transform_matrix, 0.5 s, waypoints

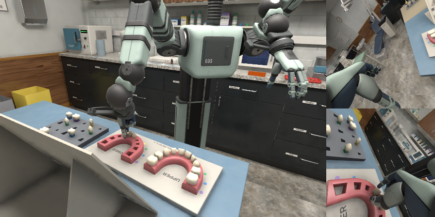R 329 -417 50, -4 0 -100, -97 22 4, 14, tips 13 21 105, 12 58 105, 6 36 60, -8 34 55. L 472 45 230, 0 0 -100, -100 0 0, 81, tips 13 10 103, 18 -89 104, 3 -89 105, -11 -90 102. Base. Camera 933 -408 395, -90 19 -39, 20 98 2
right matrix: -0.224 -0.974 -0.037 0.329 -0.974 0.225 -0.003 -0.417 0.011 0.035 -0.999 0.050; gripper: 0.014; thumb: 0.013 0.021 0.105; index: 0.012 0.058 0.105; middle: 0.006 0.036 0.060; ring: -0.008 0.034 0.055
left matrix: 0.000 -1.000 -0.002 0.472 -1.000 0.000 0.002 0.045 -0.002 0.002 -1.000 0.230; gripper: 0.081; thumb: 0.013 0.010 0.103; index: 0.018 -0.089 0.104; middle: 0.003 -0.089 0.105; ring: -0.011 -0.090 0.102
base: 0.000 0.000 0.000

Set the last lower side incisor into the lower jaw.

right matrix: -0.302 -0.953 -0.031 0.310 -0.953 0.302 -0.006 -0.438 0.015 0.027 -1.000 0.092; thumb: 0.012 0.021 0.105; middle: 0.005 0.037 0.063
left matrix: 0.000 -1.000 -0.003 0.472 -1.000 0.000 0.001 0.046 -0.001 0.003 -1.000 0.230
